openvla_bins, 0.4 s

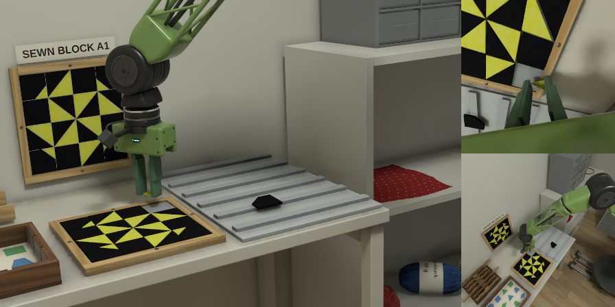R -151 79 1290, 5 96 27, -86 -10 51, 23. Base. Camera 442, -5 -96 -27

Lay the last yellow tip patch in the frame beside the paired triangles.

132 130 119 125 71 112 45 128 128 128
